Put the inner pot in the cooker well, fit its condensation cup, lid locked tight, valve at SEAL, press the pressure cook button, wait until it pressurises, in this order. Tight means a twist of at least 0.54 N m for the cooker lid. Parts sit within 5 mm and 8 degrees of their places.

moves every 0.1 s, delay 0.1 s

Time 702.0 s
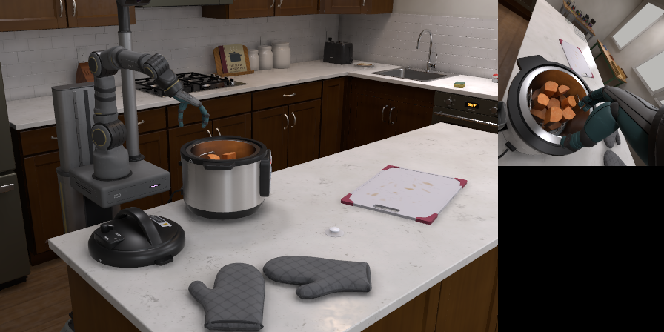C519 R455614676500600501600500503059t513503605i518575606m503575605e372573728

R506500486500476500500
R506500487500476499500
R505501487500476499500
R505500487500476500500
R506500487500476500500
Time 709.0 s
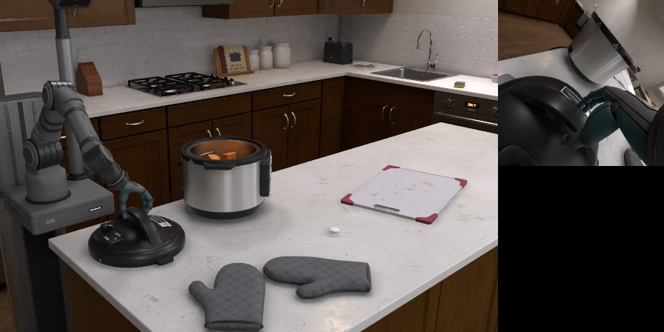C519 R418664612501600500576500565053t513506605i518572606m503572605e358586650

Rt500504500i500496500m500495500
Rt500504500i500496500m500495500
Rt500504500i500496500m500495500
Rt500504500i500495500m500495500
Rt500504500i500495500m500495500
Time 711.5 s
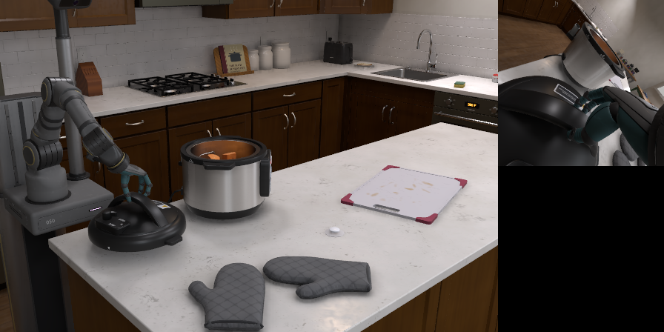C519 R419649612501600500576499565031t510515605i526557605m505562605e356584654

R506438505500502500500t511542481i491474488
R506438505
R506438505
R506439505500501500500
R506439505500502500500t506543480i496473488m500489496
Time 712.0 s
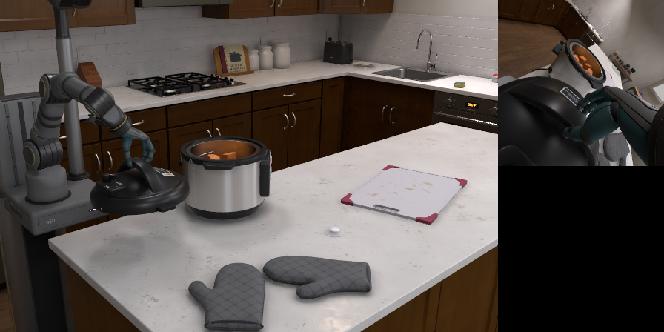C519 R422623615501600500577500564031t517515605i520559605m504559605e354582656

R506440506
R509444508500502500500
R517457514500505500500t501542481i494472487
R525473520500509500500
R528487524500509500500
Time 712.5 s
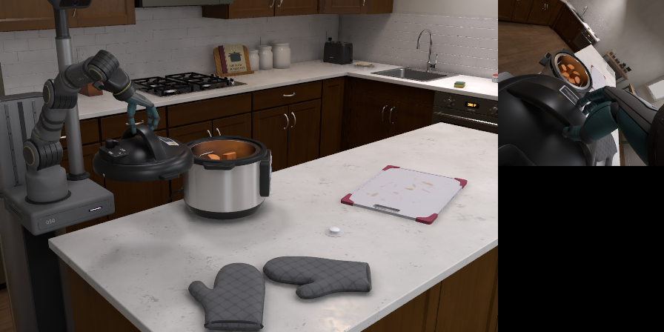C519 R427601618500600500580500560031t516515605i520559605m503559605e358585652

R526497523500507500500t504542480i499473489m501489496
R521501518
R516502514t499541481i502473490m501491497
R510501509
Rt496540481
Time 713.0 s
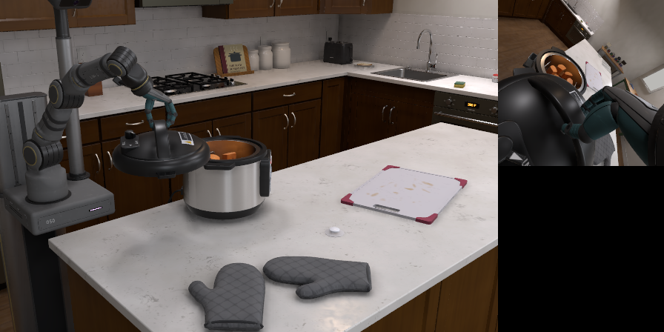C519 R438602627500600500584500554029t521517604i512560605m503558604e361586656

hold
Rt495540482m502491497
hold
Rt496540482i504472489
hold
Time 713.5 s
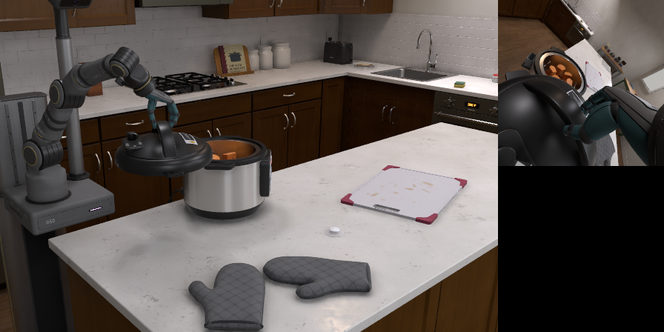C519 R438602628500600500584500554030t517517604i513561605m503559605e362586656

R497496500t497540482i502471488m501489496
R496496500
R496497500t507539483i494473489m499484495
R497497500t515538484i501474490
hold
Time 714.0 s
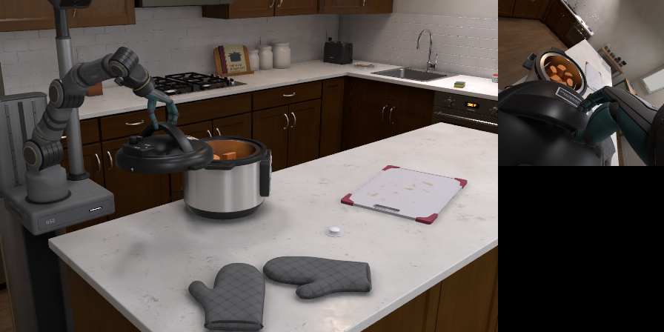C519 R438602627500600500584500554031t505517604i521559605m506563605e361586656

Rt512540482i492475489
Rt515540482i490476489
B499503500
Rt516540482i490475489m497483494 B498511500
Rt516540481 B495523500
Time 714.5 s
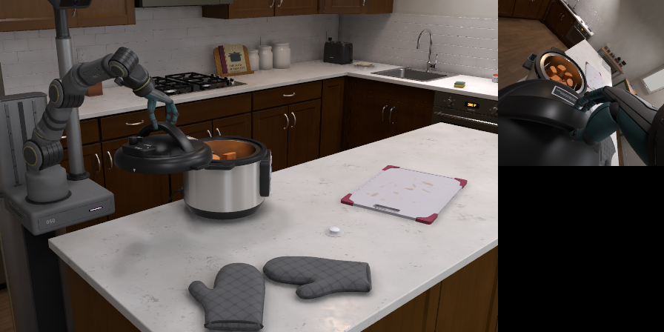C519 R438602628500600500584499554030t506517604i524557605m507563606e361585657

B492536500
Rt512541481i499473489m499487495 B489548500
B488556500
Rt499542481i503474490m500492497 B486562500
Rt495540482 B486565501
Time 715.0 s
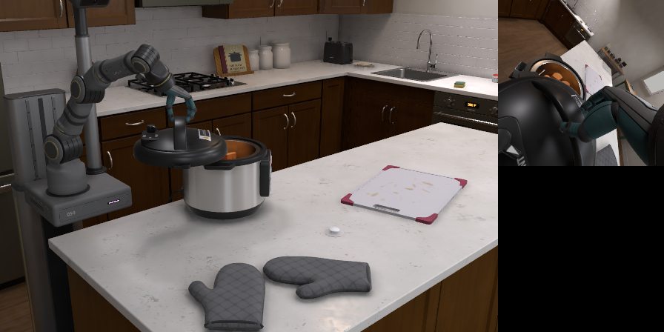C519 R452602646500600500584500554028t526517604i512560605m503556604e373585672

Rt492539482i503472489 B485567501
Rt491539482i498469487 B486565500
B487561500
Rm500486495 B488553500
Rt506539482i499471488 B490544500
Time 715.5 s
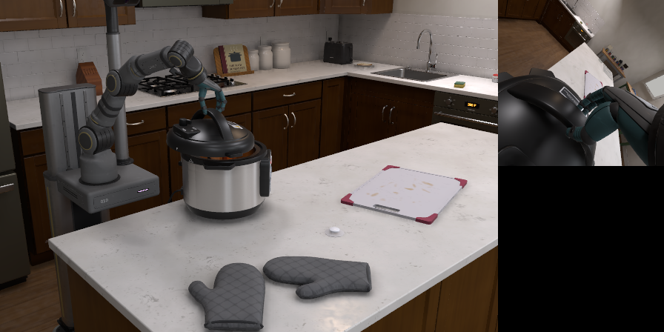C519 R472602673500600500584500554031t512517604i518561606m503562605e393585699

B492533500
B496521500
B498509500
Rt500540482i505472490m502489496
hold
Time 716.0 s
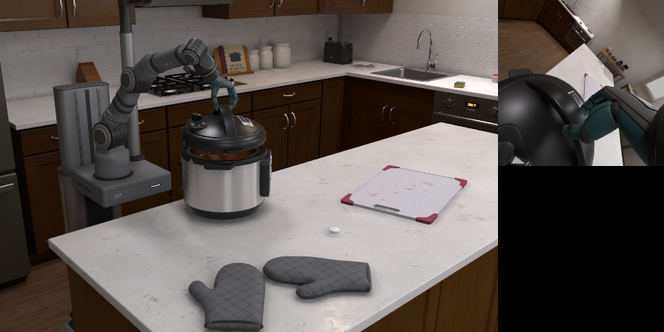C519 R480602683500600500584500554030t519517604i512560605m503559604e403585712

Rt497540482
hold
Rt498540482i504471489
hold
hold
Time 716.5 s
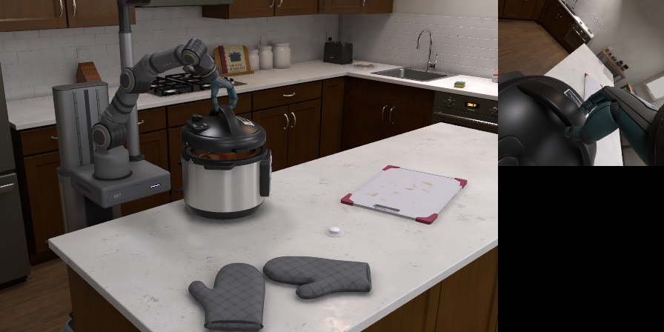C519 R479602683500600500584500554031t514517604i512561605m504560605e403585712

hold
R499497500499497500500t500540482
R499499500499495499500
R499501500499493498500
R498502500499492498500
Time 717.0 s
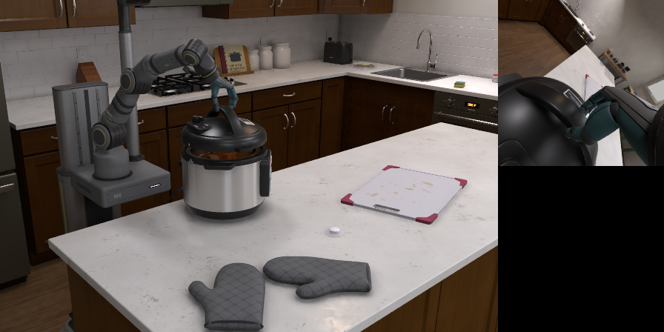C519 R480602683501600500582500557031t512517604i512561605m503560605e403586711

R498503500499492498500
R498503500499492499500
R498502500499495499500
hold
hold
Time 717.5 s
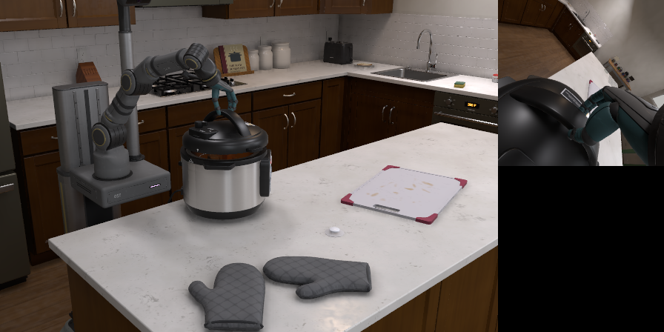C519 R480605683503600499576498565031t508517604i513561605m504561605e404586710

hold
hold
hold
hold
R498497501499502500500
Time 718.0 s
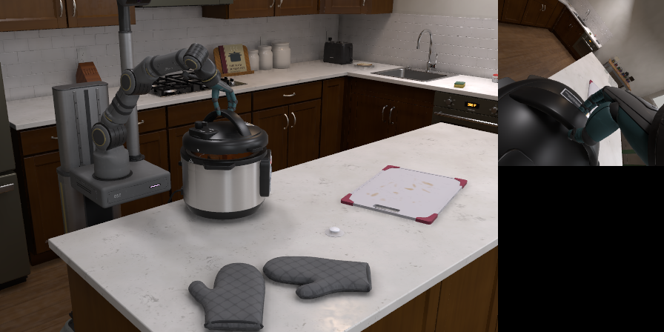C519 R480605683503600499576498565031t508517604i513561605m504561605e403586710

R498497501499503500500t507540483m500486496
R498497501499504500500
R498497500500505500500
R498498500500505500500
R498498501500506500500
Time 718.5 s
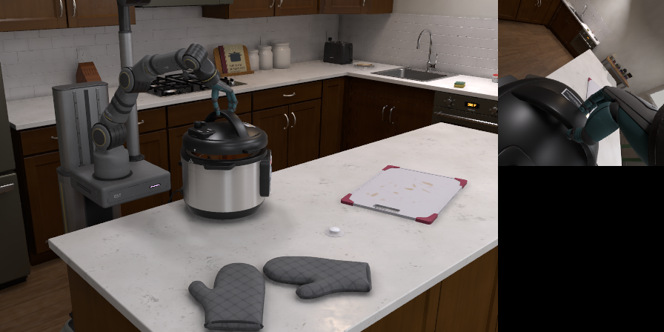C519 R480606683503600498579499561031t510516604i513560605m503561605e402585712

R498498501500505500500
R498498501500505500500
R498498501499505500500
R498497501499504500500
R498497500499503500500
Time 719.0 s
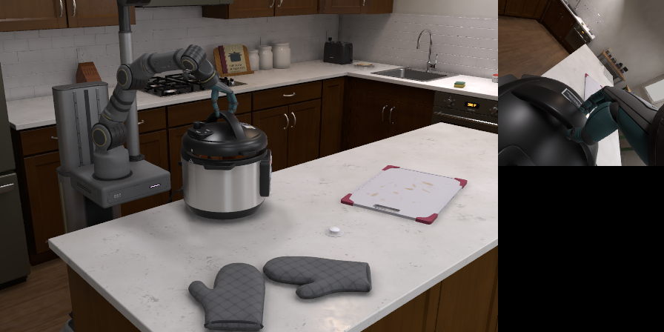C519 R480606684503600498583499555031t510516604i513560605m503561605e400583714

R498496500500502500500
hold
hold
hold
R499498500500499500500
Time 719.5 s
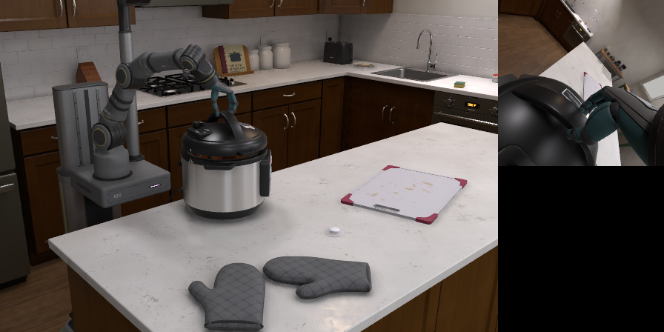C519 R480606684503600498585498553031t510516605i513560605m503561605e399582715

R499499500500498500500
R498499499t505541482i503471488m500488496
R498499499499498500500
R498500499499498500500i501472489
R498501500i496476491
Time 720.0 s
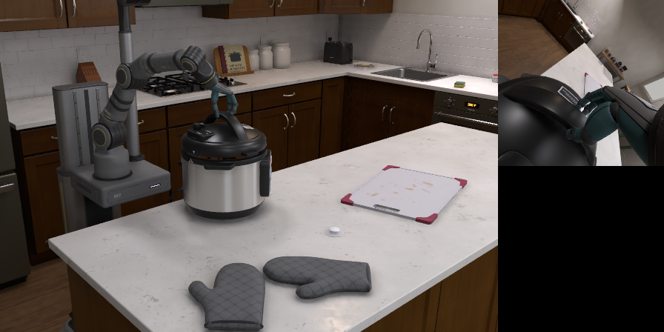C519 R480607684503600498584498555031t510516605i523558605m503562605e399582715

R498502500500498500500t508541482i492481493m500485495
R498502500t512541482i490485495m499483494
R499502500500500500500t515540482i493481493
R499503500t514540482i495477491
hold
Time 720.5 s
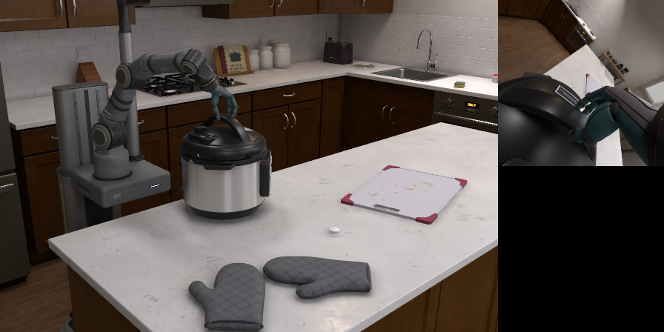C519 R479610684504600498582498557032t509517604i520560606m501562605e399582715

Ri498474489m502486495
hold
hold
Rt508541481i492476491
hold
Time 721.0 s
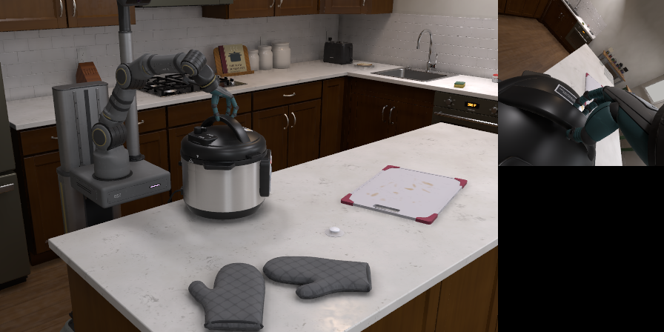C519 R480610683504600498583498556031t511516605i526557605m503562605e399582715

hold
R499500500500503500500t511542481i498474490
R500500500500507500500
R499500500500509500500
R499500500500510500500
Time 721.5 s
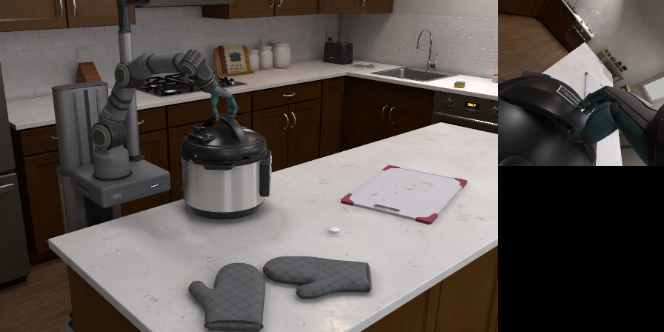C519 R479610684504600498585498553032t510516604i519559605m502562605e398581716

R499500500500510500500
R500500500500511500500t513541481
R500500499500511501500
R500500499500510501500t516541481
R500500499500508500500
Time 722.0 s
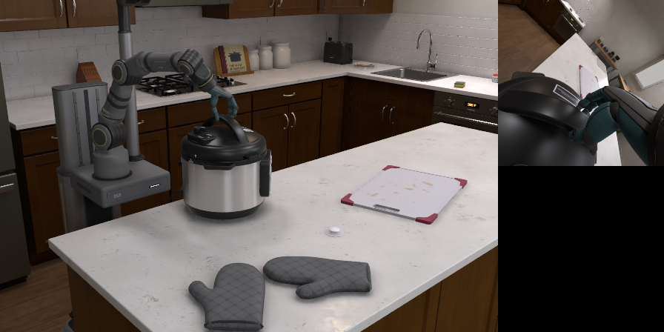C519 R479610684503600497591498541031t506517604i519558605m503563605e395579718

hold
Rt519542480m500483495
hold
hold
R500500499500506501500t520542480
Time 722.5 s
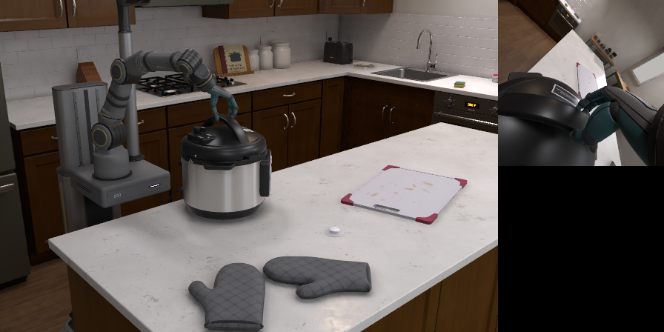C519 R479610684504600497593498538031t506517604i520558605m503563605e394579719

R500499499500510501500
R500499499500514501500t521542479
R500498498499515500500
R500498498499516500500
R500498498499516500500
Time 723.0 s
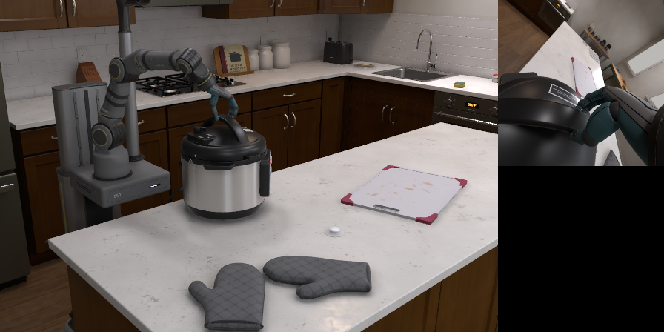C519 R479610684503600497596498526032t504516604i520557605m504564606e392578721

R500499497500516501500m498481493
R500499497500517501500
R500498496500517500500
R500498495499517500500
hold
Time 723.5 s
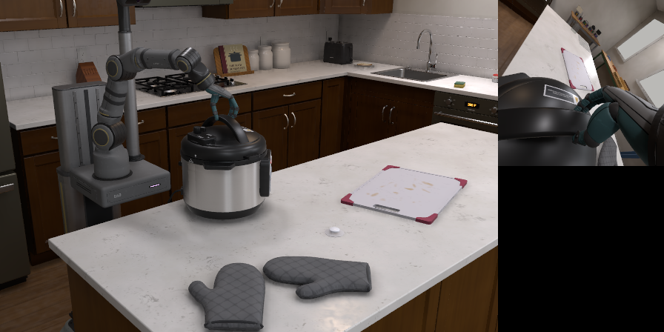C519 R480610685502600497600498508031t499517603i520555605m505565606e389576723

Ri497479491m498479493
R499498494
hold
Rt528542480i497479490m497478492
R499501494500504501500t522535488i497482493m498482494
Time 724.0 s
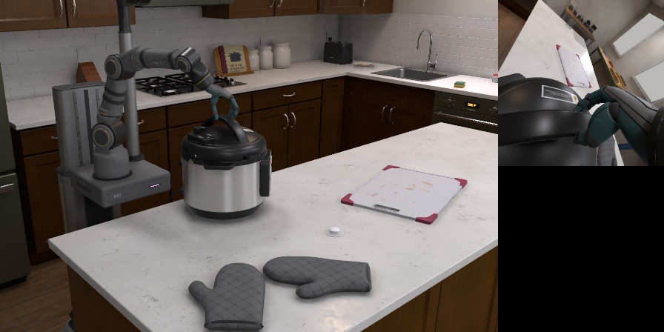C519 R480610685503600497600497504030t498517602i520554605m506565606e388576724

R499501494500498501500t509512500i497495499m499494499
R499501495500490501500t499499500i496502501m499500500
R499501495499483501500t500498500i498502500m499501500
R499501495499480501500t500499499i499502499m499502500
R499501496500478500500t500498499i499501499m500503500
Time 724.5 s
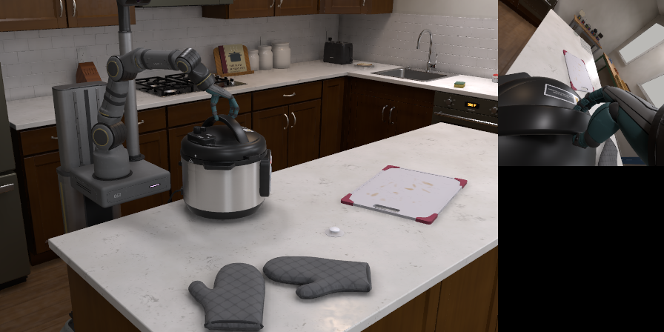C519 R480610684503600497599498517035t498515603i521558605m506567606e390577723

R499500497500477500500t502494500i499505500m500506500
R499500498500476500500t508495501i499507500m499506499
R499500499500477500500t511498502i497508500m498502500
R499500500500484500500t510501502i497504500m498498500
Rt507502501i498501500m498496500
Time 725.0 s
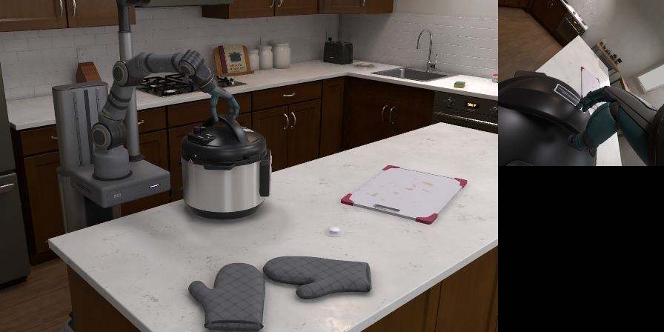C519 R480611683504600497587498548046t506510603i519566605m505572605e396580717

Rt504502501m499495500
Rt503501500m500495500
Rt502501500
Rm500498500
hold
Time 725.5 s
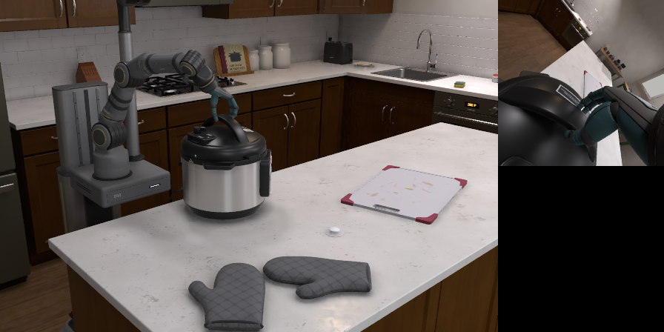C519 R479610683504600498585498552041t512512604i518566605m504566605e397581716

R500500499
R501500498
hold
hold
hold
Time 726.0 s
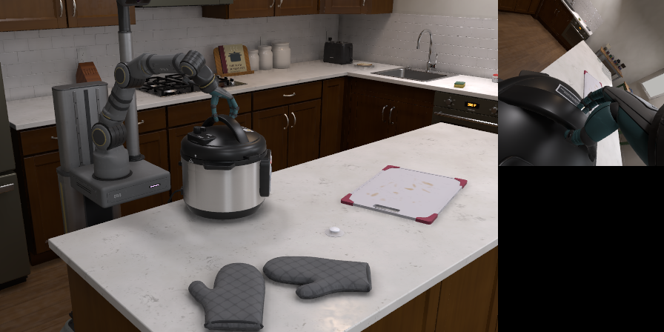C519 R480611683504600498585498552041t513512604i518566605m504566605e398581715

hold
R500499500501496501500t500501500
R499499500501492502500
R499500499502489503500
R498500499502489503500
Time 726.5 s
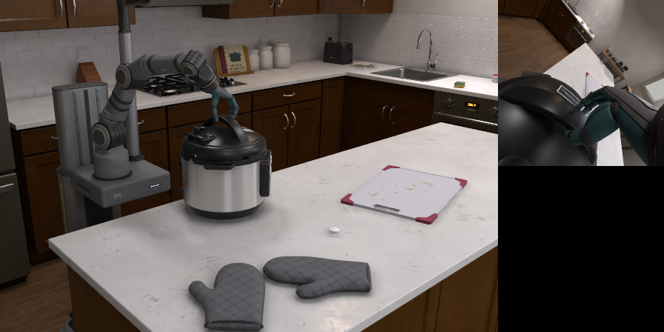C519 R480610683502600499583499556041t513512604i518566605m504566605e399582714

R499501499502492503500
R499500499
hold
hold
hold
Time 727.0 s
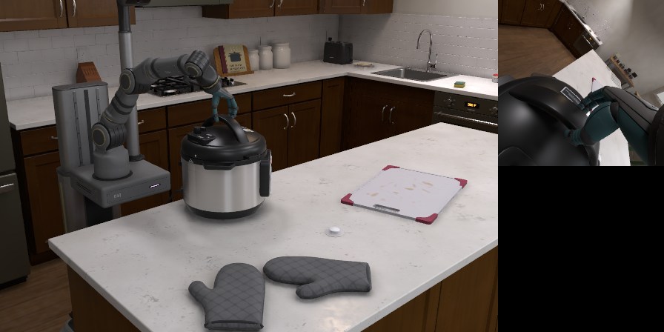C519 R479611683499600500577500563040t513513604i518566605m504566605e403586711

Rt500505500i500495500m500495500
hold
Rm500495500
Rt500501500i500501500m500499500
Rt500509499i500496500m500497499
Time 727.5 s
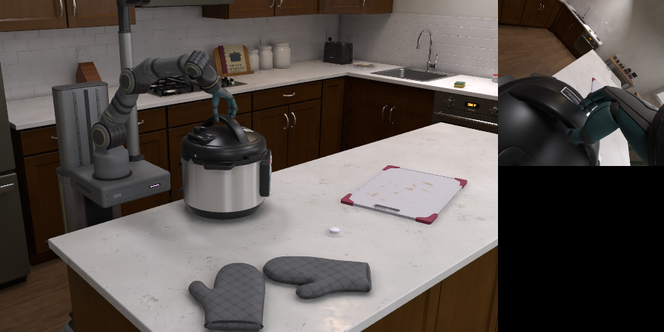C519 R479611683499600500577500563035t513515605i518563605m504562606e403586711

Rt501517496i500490498m500494498
Rt502523494i499486497m500492497
hold
Ri499486497m500491498
Rt502522494
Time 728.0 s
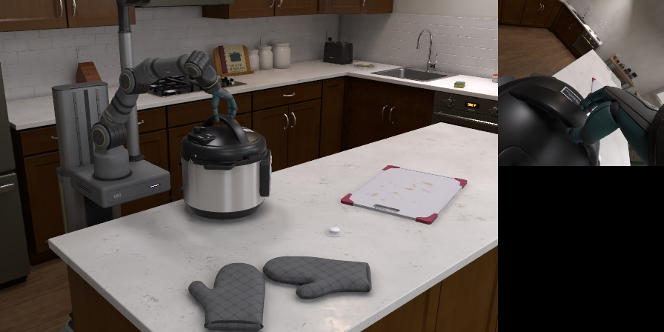C519 R479611683499600500577500563033t513516604i517562605m503562605e403586711

hold
hold
R500498500
R500496500
R500494500
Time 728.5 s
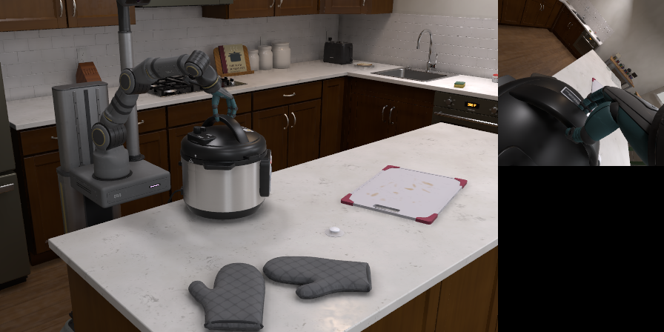C519 R479611683499600500577500563032t513516604i517561605m503562606e403586711

R500493500
R499493500500501499500
R499493500499502499500
R500493500499503499500
R500493500500505499500
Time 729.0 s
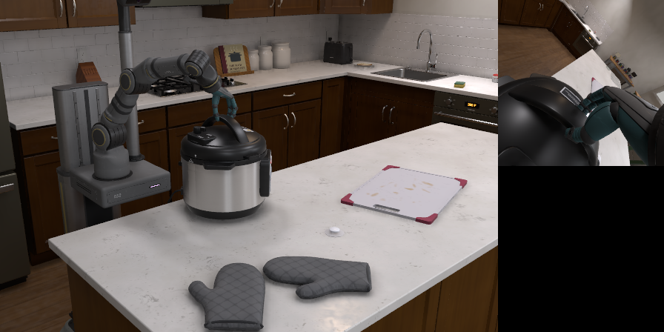C519 R479610683499600500578500563033t513516605i517561605m503561606e403586711

R500494500500506500500
R500496500500507500500
R499496500500506500500
R499496500500506500500
R499496499500505500500
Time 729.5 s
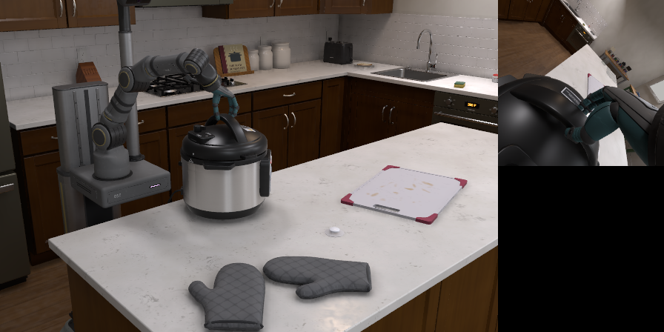C519 R480609683500600501583500556033t513516605i517561605m503561606e401584712

Rt500523494
hold
hold
hold
hold
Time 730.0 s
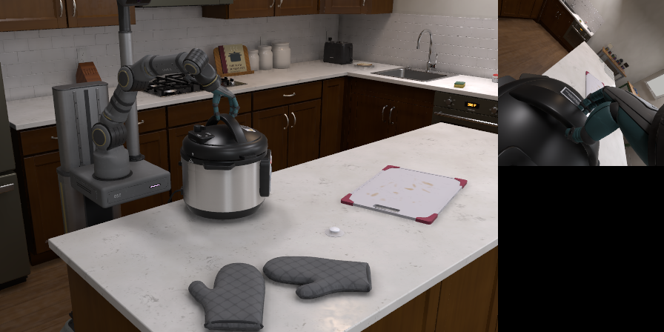C519 R480609683500600501585500553033t512516605i517561605m503561606e401584713

R497496500500499500500
R496496499
R496497499499498500500
R496498499
R497499499
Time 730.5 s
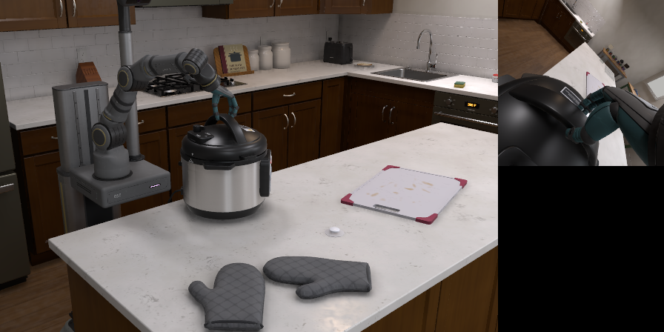C519 R480609683500600500584500554033t512516605i517561605m503561606e400584713

R498499500
R498500500
R499501500
R499502499
hold
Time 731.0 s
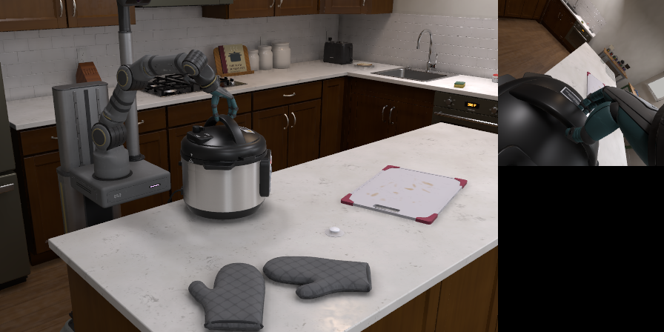C519 R479610683500600500584500554032t513516605i517561605m503561606e400583713

R499501499
hold
hold
hold
R499501498501503500500t502533488i500480493m501488495
